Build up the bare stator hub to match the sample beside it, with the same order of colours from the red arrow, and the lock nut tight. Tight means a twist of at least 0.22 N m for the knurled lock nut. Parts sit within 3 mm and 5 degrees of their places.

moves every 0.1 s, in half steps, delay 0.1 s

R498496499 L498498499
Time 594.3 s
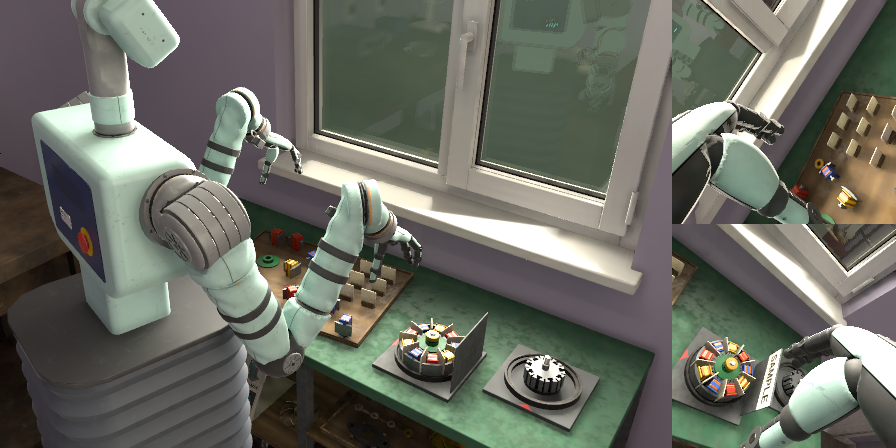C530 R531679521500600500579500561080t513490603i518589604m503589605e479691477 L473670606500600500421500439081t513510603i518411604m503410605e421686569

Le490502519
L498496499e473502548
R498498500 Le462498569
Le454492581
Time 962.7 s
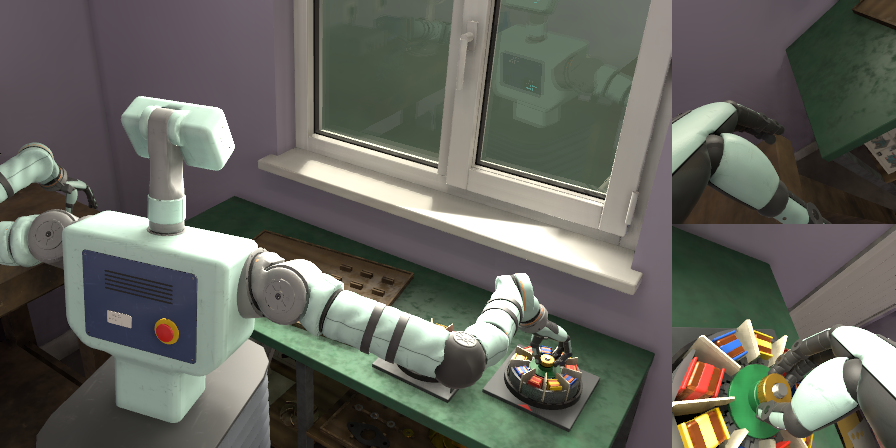C530 R616739527500600500599500484020t512523604i521556605m505556605e554685467 L346705622500600500465500406081t513510603i518411604m503410605e297679543

hold
R499496496500504500500
hold
R499496496500508500500
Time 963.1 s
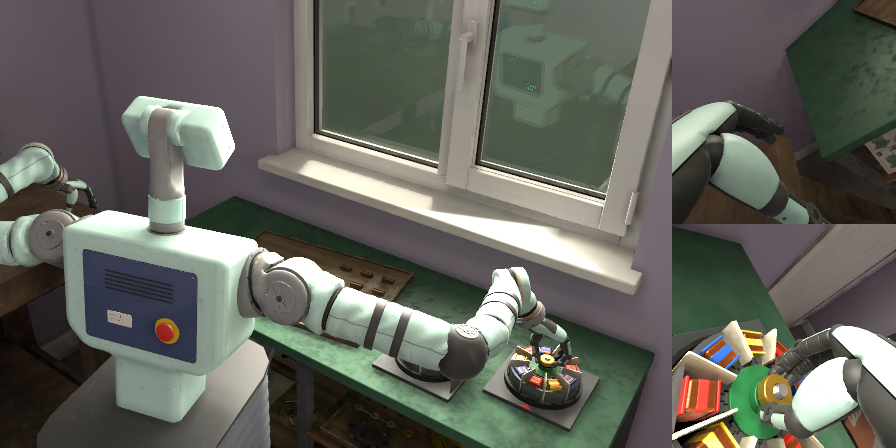C530 R616739527500600500597500477020t511523604i521555605m506556605e555685469 L346705623500600500465500406081t513510603i518411604m503410605e297679542

R500496498500540500500
R500496498500568500500
R500496498500552500500t512535482
hold
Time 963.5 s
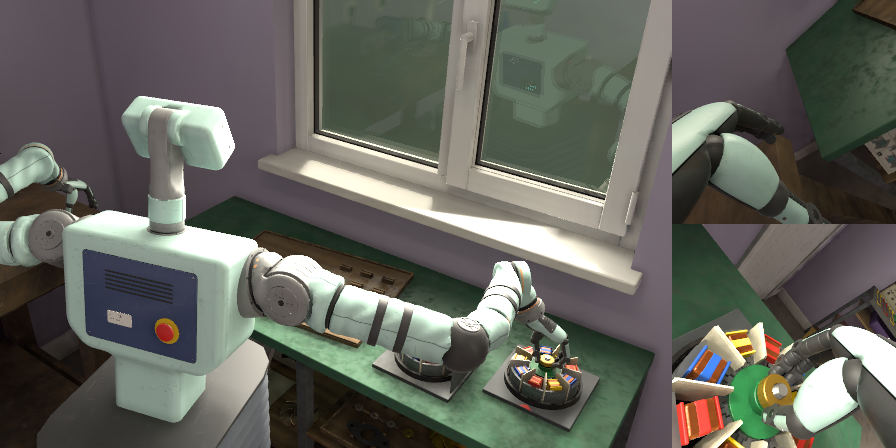C530 R616739527500600500584500446020t508523604i521555605m506556605e557687476 L346705623500600500465500406081t513510603i518411604m503410605e297679543

hold
Rt515535482i496481493m498483493
Rt512527489i497486495m499487495
Rt504510498i499495499m500495499
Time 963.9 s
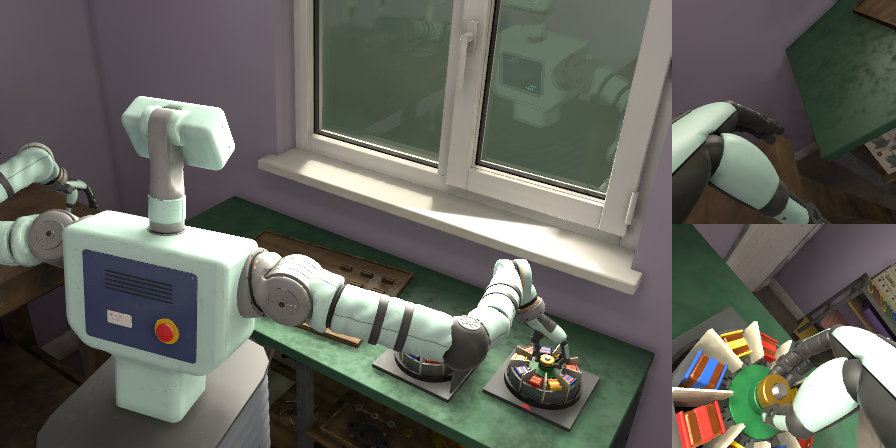C530 R616739527500600500583500445020t509523604i519556605m505556605e557687477 L346705623500600500465500406081t513510603i518411604m503410605e297679542

Rt499500500i501500500m501501500
Rt499499500i501501500m500501500
R498496499t500499500i501502500m500502500
Rt501499500i500502500m500502500
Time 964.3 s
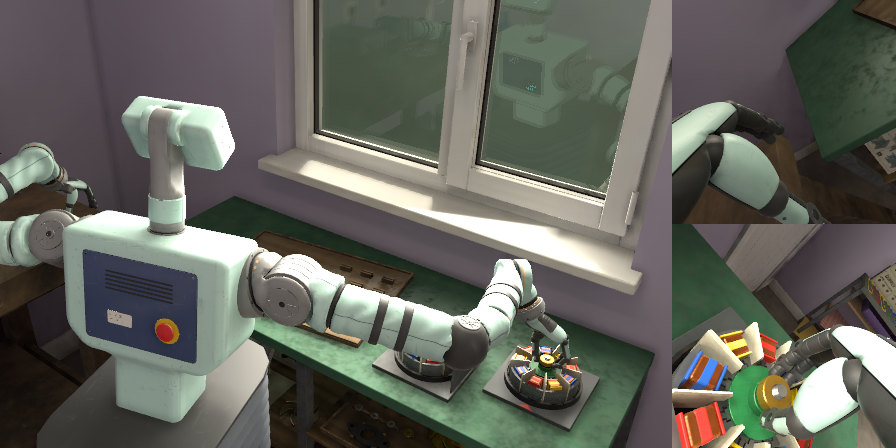C530 R616739527500600500583500444025t507520604i521558605m506558606e557687477 L347705623500600500465500406081t513510603i518411604m503410605e297679543

Rt501494500i500506500m500506500
Rt503493500i499507500m500507500
Rt504495500i499505500m499504500
Rt504498500i499501500
Rt502500500
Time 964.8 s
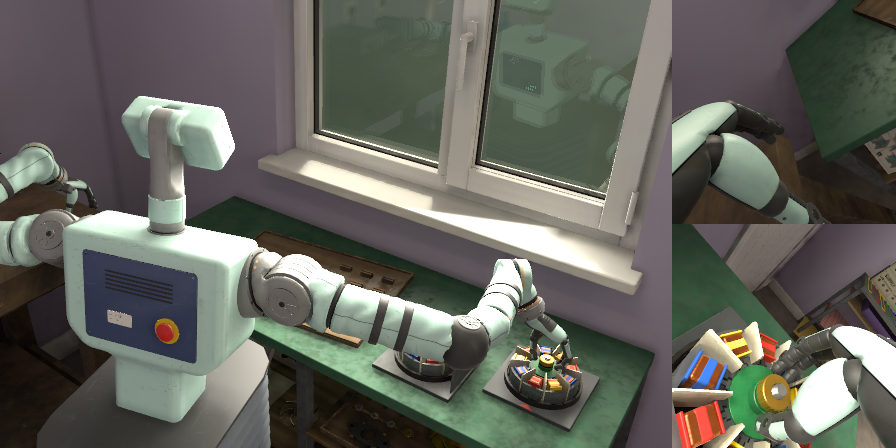C530 R616738527500600500583500444037t511514604i520564605m506564606e557687477 L346705623500600500465500406081t513510603i518411604m503410605e297679542

Rt501501500
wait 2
R500498498500502500500
R500498498500500500500
R500498498500486500500
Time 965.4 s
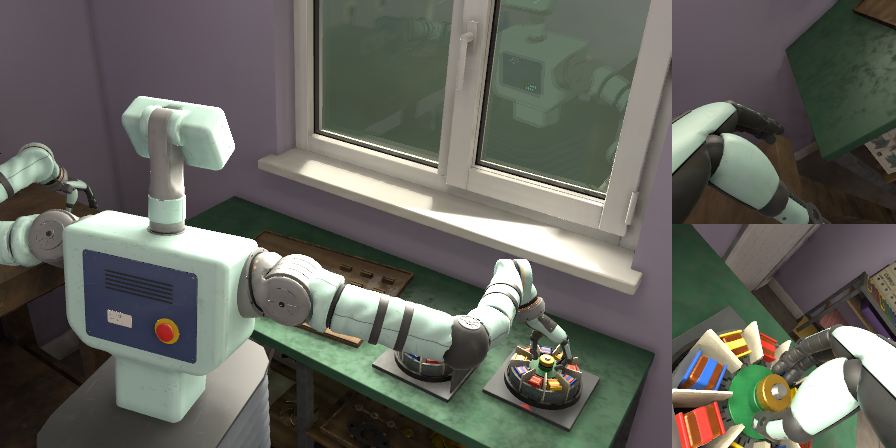C530 R616739527500600500583500444036t512515604i520563605m505564606e557687477 L346705623500600500465500406081t513510603i518411604m503410605e297679542

R498496499500470500500
R498496499500464500500
R500496498500464500500
R500498498502464500500
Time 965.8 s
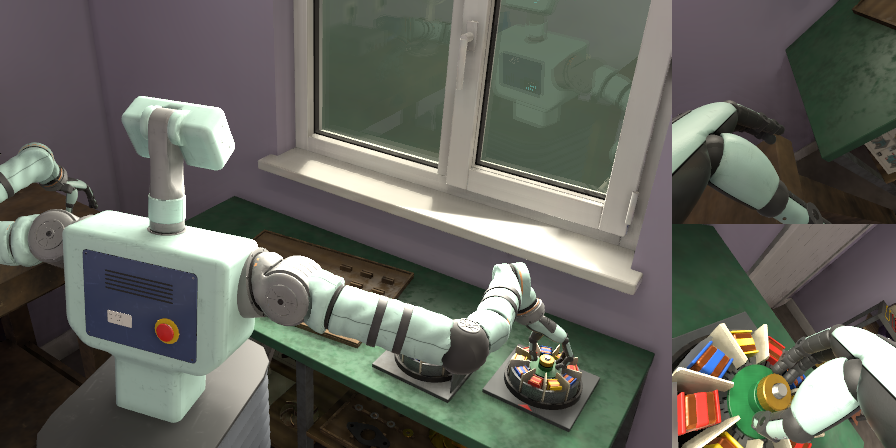C530 R616739527500600499594500466036t512515604i520563605m505564606e556685471 L346705622500600500465500406081t513510603i518411604m503410605e297679542

R500498498502458500500
R498498499500432502500
R498498499500406502500t501502500i500498500m500496499
R499496496502394500500t501504500i500495500m500494499
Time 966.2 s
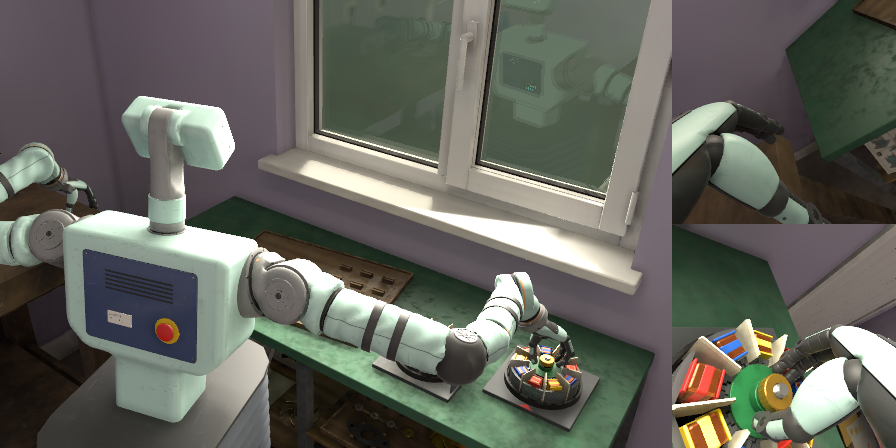C530 R616739527499600499599501516035t512515604i520563605m505563605e552685462 L346705623500600500465500406081t513510603i518411604m503410605e297679543

R501496496501398498500t500504500m500495500
R501496498501438498500t500504500i500495500m500496500
R500496500502478500500t500503500i500495500m500501500
Rt500503500i500495500
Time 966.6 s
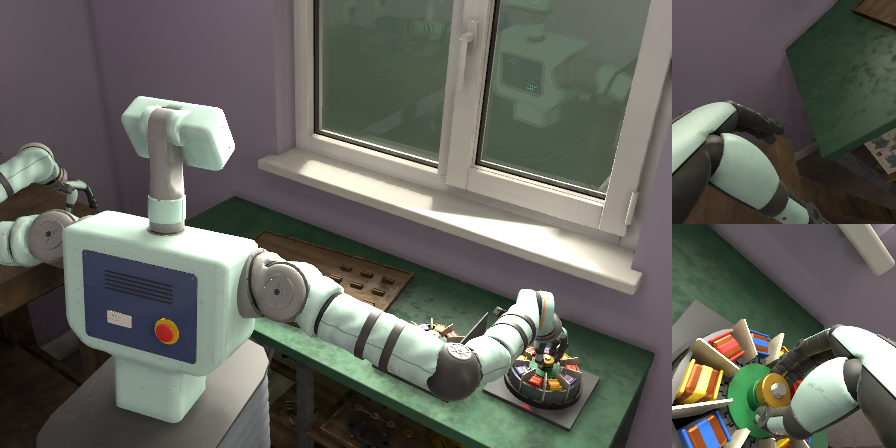C530 R616739527501600499580500560027t513519604i520558605m505558605e550686458 L347705622500600500465500406081t513510603i518411604m503410605e297679543

Rt501506499i500497499m500497499
Rt502521494i499491497m500489497
Rt504533486i498484494m499483493
R498498499t504535484i498482493m499483493
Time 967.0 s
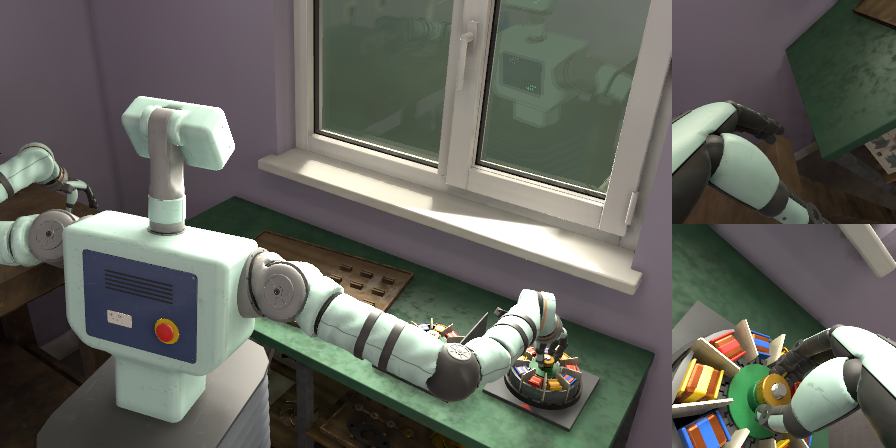C530 R616739527500600500579500561021t512522604i520556605m505556604e550686458 L347705623500600500465500406081t513510603i518411604m503410605e297679543

Rt504532486i497482494
R498498499t505528489i497484495m500486495
Rt505524491i498486496m500488496
hold
Rt505528489i498484495m499485495
Rt506533485i497481493m499483493
Rt506534484m499482492
R498498500500502500500
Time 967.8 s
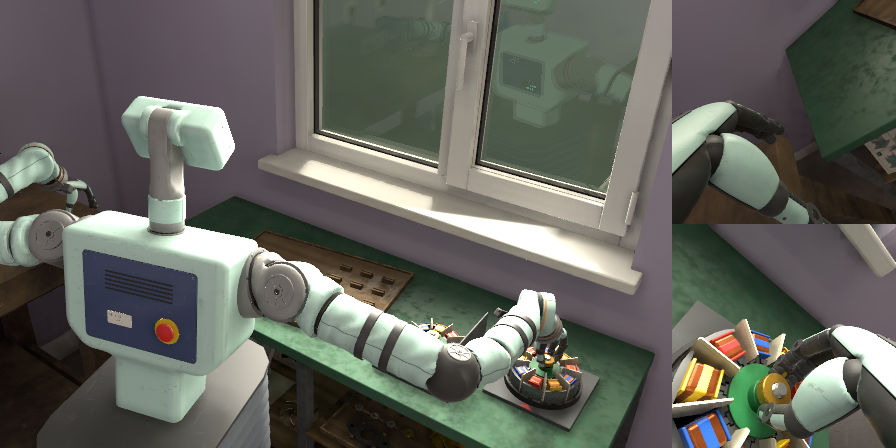C530 R616739527501600500579500561021t511523604i521556605m505556605e550686457 L347705623500600500465500406081t513510603i518411604m503410605e297679543

R498498500500506500500i496481493
R498498499500510500500
R500498498500510500500
R500498498500510500500t509535483
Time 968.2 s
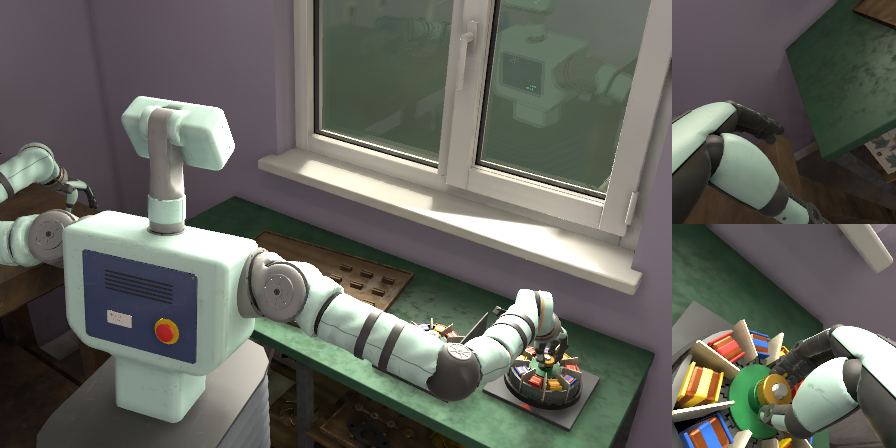C530 R616739527501600500583500556021t510522604i520556605m504556605e550686458 L346705623500600500465500406081t513510603i518411604m503410605e297679543

R500498498500510500500
R500498498500510502500
R500498498500510500500
R500498498500510500500
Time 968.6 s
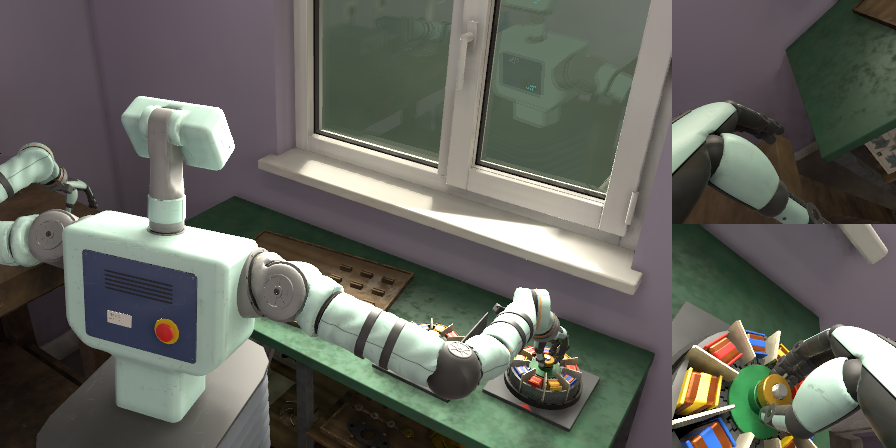C530 R616739527500600500586500550021t509522604i520556605m504556605e550686458 L346705623500600500465500406081t513510603i518411604m503410605e297679543

R500498498500510500500
R500498498500510500500
R500498498500510500500
R500498498500510500500
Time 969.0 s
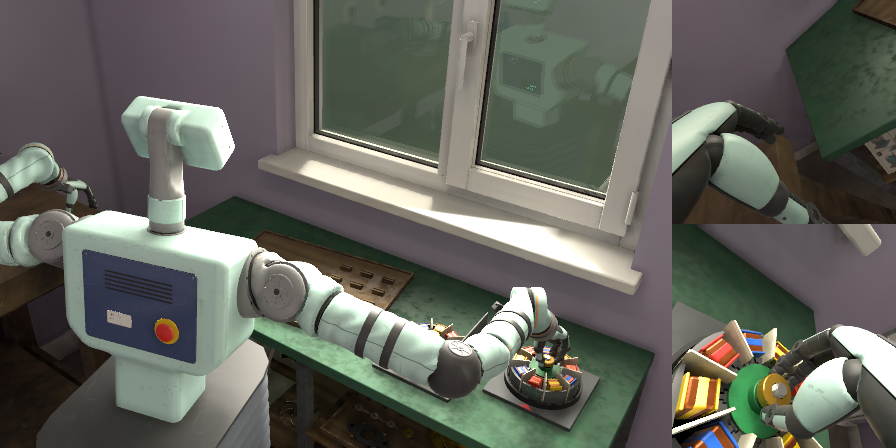C530 R616739527500600500590500545020t508523604i520556605m504555605e550685458 L346705623500600500465500406081t513510603i518411604m503410605e297679543

R500498498500510500500t512534483
R500498498500510500500
R500498498500510500500
R500498498500512500500t514534483i497480492
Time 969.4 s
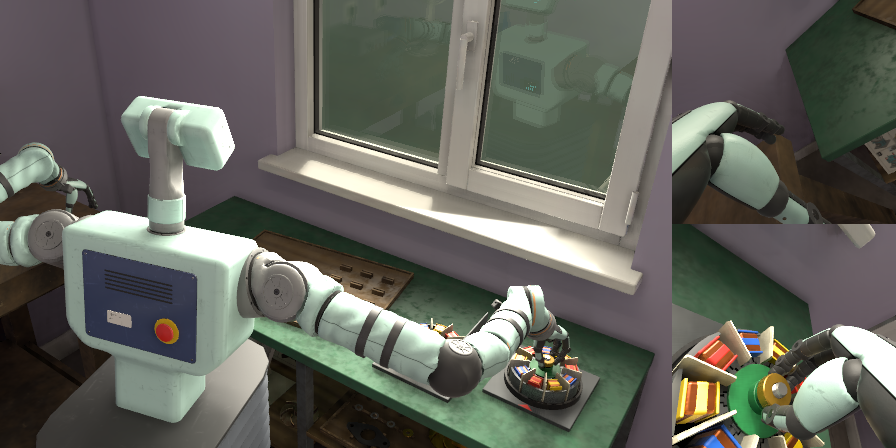C530 R616739527501600500592500539020t508523603i521556605m504555605e550685459 L346705623500600500465500406081t513510603i518411604m503410605e297679543

R500498498500512500500
R500498498500510500500
R500498498500510500500
R500498498500510500500
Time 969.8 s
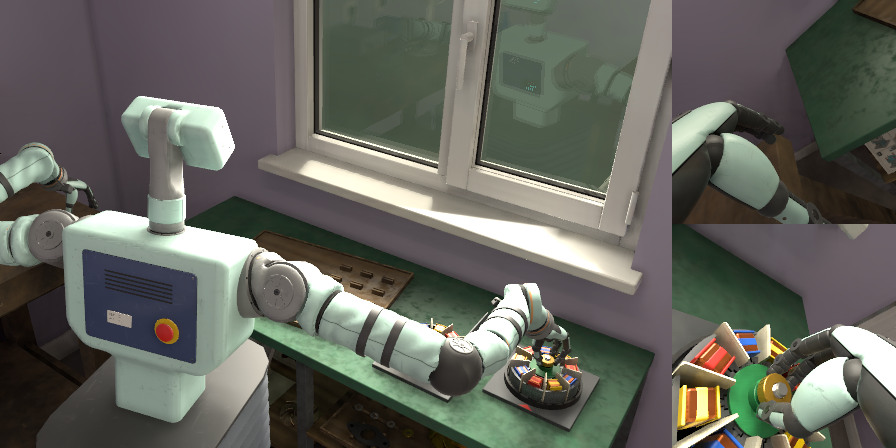C530 R616739527501600500595499532019t513523604i523555605m504555605e551685459 L346705623500600500465500406081t513510603i518411604m503410605e297679543

R500498498500510500500
R500498498500510502500
R500498498500512502500
R500498498500512500500
